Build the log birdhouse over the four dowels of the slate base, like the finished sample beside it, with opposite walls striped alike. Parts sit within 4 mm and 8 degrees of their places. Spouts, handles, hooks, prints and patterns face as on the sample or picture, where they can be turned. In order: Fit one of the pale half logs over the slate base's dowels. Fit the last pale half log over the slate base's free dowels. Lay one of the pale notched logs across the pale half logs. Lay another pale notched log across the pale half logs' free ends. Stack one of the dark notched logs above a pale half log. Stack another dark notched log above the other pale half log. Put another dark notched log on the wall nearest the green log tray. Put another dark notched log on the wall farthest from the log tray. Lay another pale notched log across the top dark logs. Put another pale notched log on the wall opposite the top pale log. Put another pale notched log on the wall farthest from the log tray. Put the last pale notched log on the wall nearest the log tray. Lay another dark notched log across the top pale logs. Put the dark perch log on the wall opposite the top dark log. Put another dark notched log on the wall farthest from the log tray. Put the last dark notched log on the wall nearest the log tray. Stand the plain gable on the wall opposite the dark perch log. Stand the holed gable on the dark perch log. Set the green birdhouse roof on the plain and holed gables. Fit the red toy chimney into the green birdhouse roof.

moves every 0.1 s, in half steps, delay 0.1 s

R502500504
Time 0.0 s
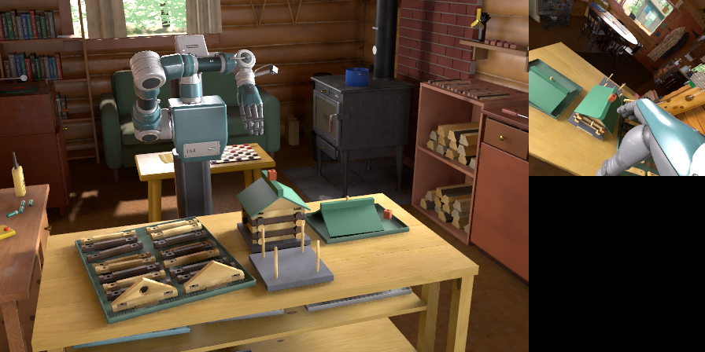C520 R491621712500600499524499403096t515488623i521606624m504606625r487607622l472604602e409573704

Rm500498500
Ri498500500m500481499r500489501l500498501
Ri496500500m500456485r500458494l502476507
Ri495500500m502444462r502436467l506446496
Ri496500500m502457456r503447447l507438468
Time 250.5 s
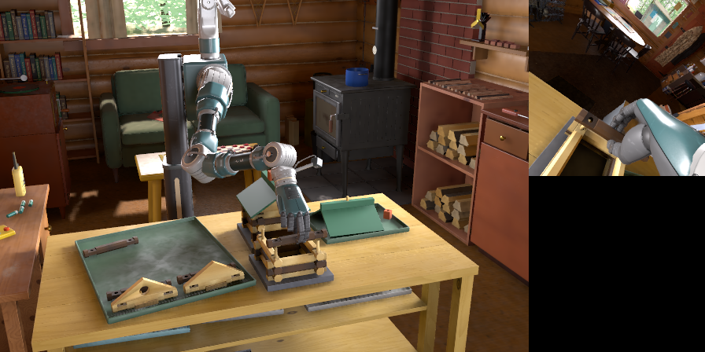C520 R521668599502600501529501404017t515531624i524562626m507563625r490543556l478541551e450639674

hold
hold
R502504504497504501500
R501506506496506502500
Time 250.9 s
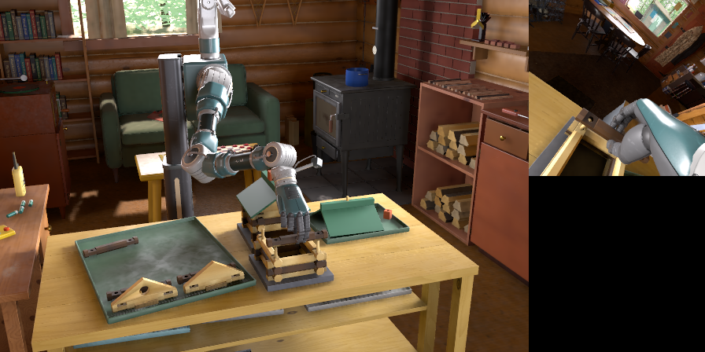C520 R521668599502600501529500404017t515530624i524562626m506563625r490543556l478541551e450639674

R501510506496506502500
R502510504
R502514504497502501500
R501514503
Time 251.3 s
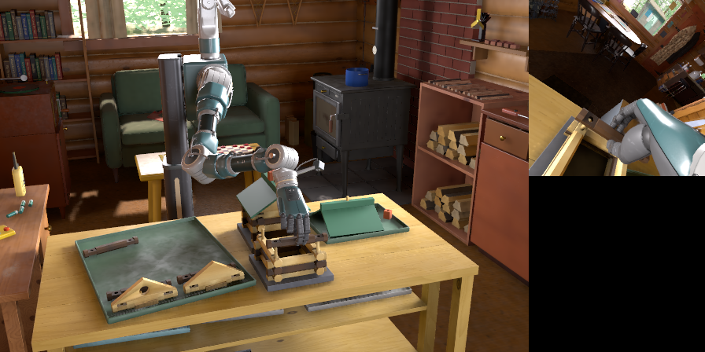C520 R521670599501600498525498403017t515530624i524562626m506563625r490543556l478541551e450640675

R501510503
hold
R502500504
hold
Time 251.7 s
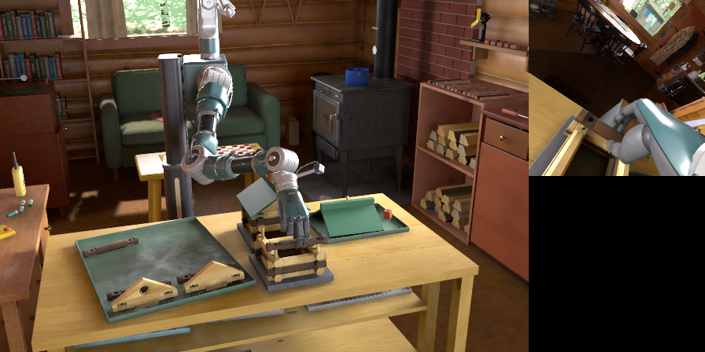C520 R521672599500600498525498403017t515530624i524562625m506563625r490543556l478541551e450641675

R502502504
R499516504
R497530505500498500500e496502502
R497532505
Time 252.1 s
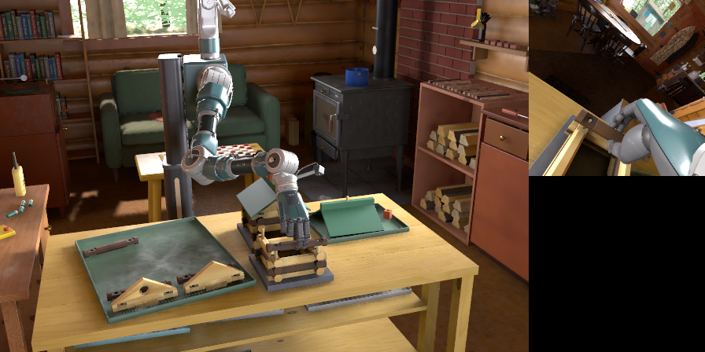C520 R520674599501600498525498403017t515530624i524562625m506563625r490543556l478541551e450641676

R499526504
R499518504
R499512504
hold
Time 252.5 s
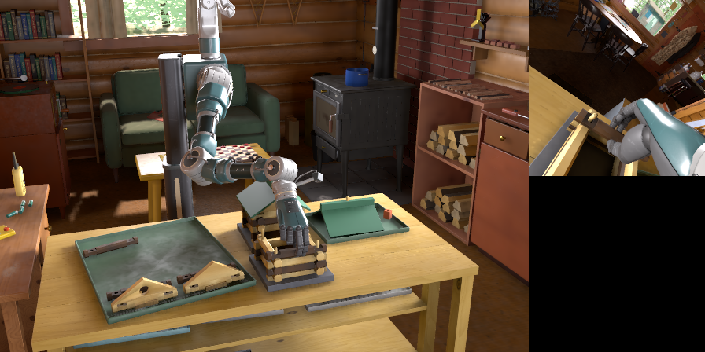C520 R520679599501600498526498403017t515531624i524562625m506563625r490543556l478541551e449643677

R501504503
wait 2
R501500503t501511497i499494498m500495498
Rt500504499i500498499m500498499
R503500502t500499500i500501500m500501500
Rt500499500i500501500m500501500
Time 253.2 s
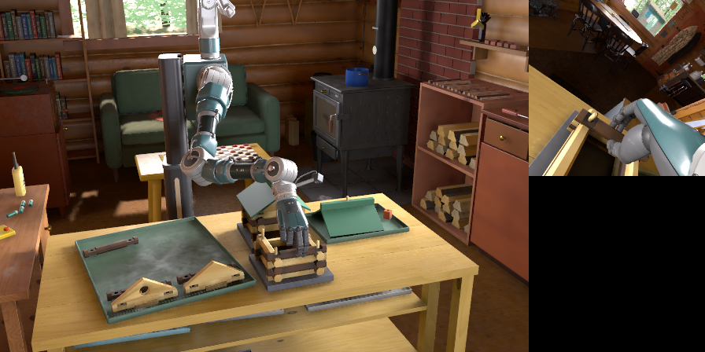C520 R520679599501600498526498403019t515530624i524563625m506564625r490543556l478541551e449643677

Rt500498500i500502500m500502500
Rt500498500i500502500m500502500
Rt500497500i500503500m500503500
R501496503i500503500m500502500r500499501l500500501
R499482504r500497503
R498466503r500498506l500498505
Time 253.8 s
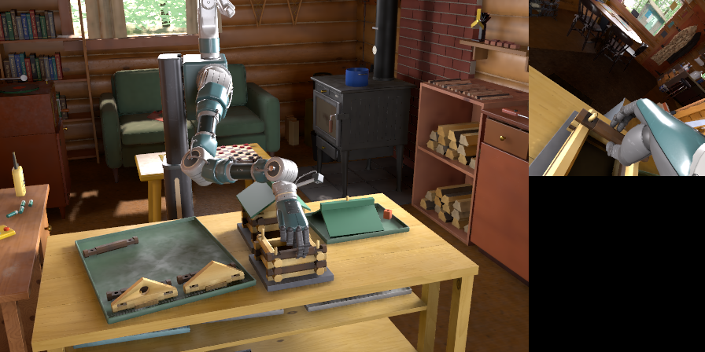C520 R520679599501600498526498403026t515526624i524567625m506567625r490543556l478541551e449643677

R493456503r500500505l500499503
R487458501r500500504l501497504
R481462500500498500500l501498503
R473468497r500500502l501499503
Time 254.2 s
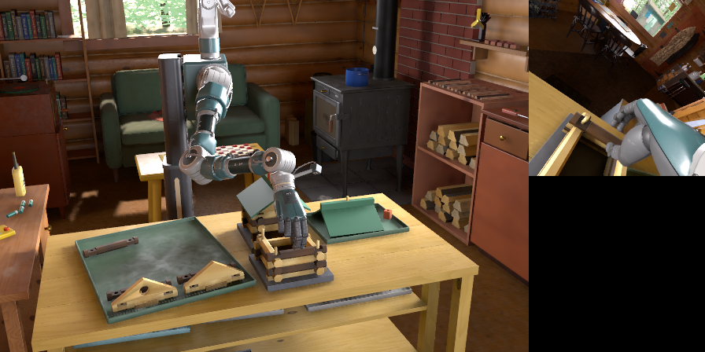C520 R518671599501600498526498403027t515526624i524568625m506567625r490541562l478540555e448641676

R466476497r500500502
R462482497502498501500r500500502
R454490494r500500502l500500501
R445498493
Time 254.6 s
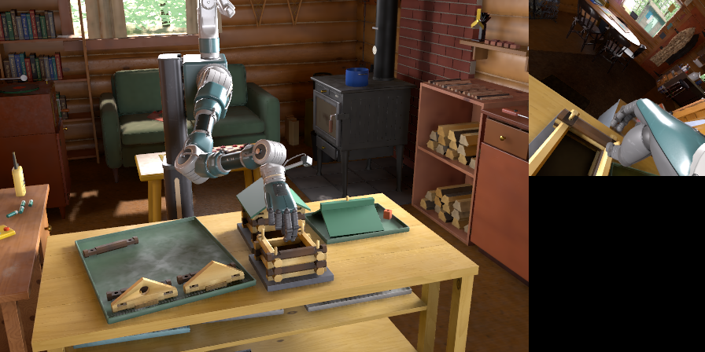C520 R510665598501600499527499404027t515526624i524568625m506567625r490541565l479539558e443641676

R429504492500498500500r500499501l500500501e459506512
R412508488e451506516
R398508484500496500500e449506519
R392510482e451504521
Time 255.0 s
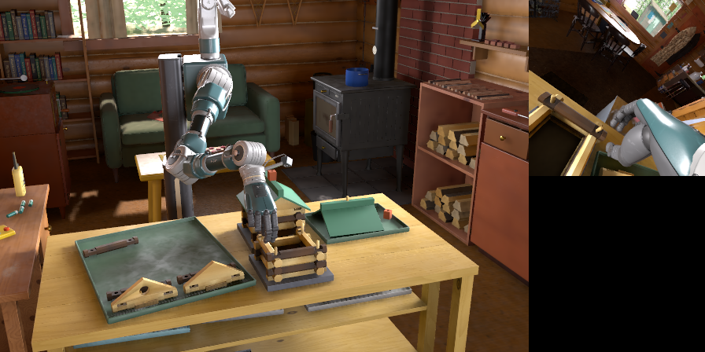C520 R497666596501600499528499404027t515526624i524568625m506567625r490540566l479539559e436642679

R389510483500496500500
R389510483
R388510485500498500500
R389510483502496501500
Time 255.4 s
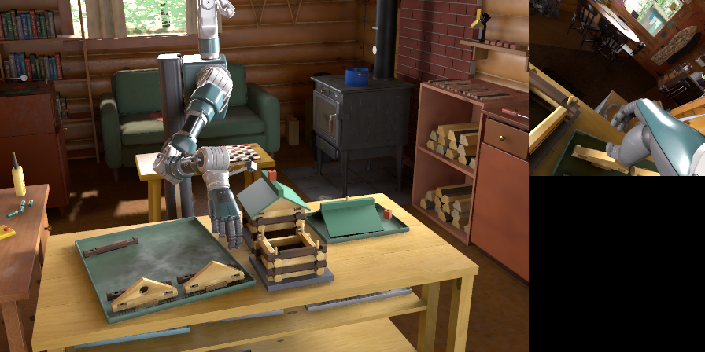C520 R473668592502600499531499405027t515526624i524568625m506567625r490540566l479539559e425643684

R388510482
R389510483500498500500
R388510485500498500500
R391508484500496500500
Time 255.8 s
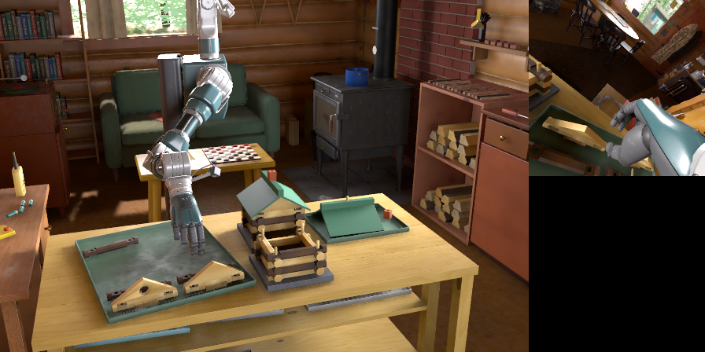C520 R449670588502600500533500406027t515526624i524568625m506567625r490540566l479539559e417642688

R397506486
R406508487499498502500
R423508490499498502500
R442510493
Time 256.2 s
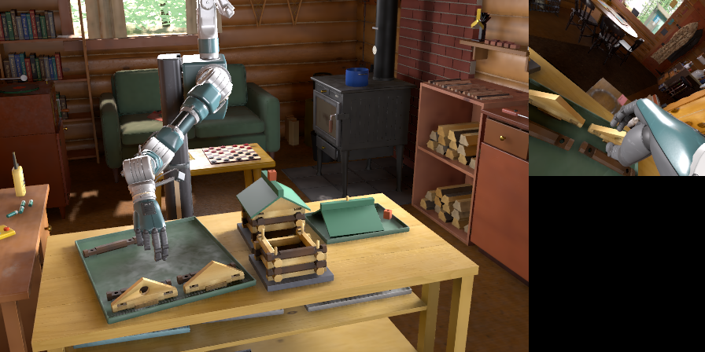C520 R427672584502600500535500406027t515526624i524568625m506567625r490540566l479539559e412637688

R454514497500498500500
R459520497
R465528499
R471532500
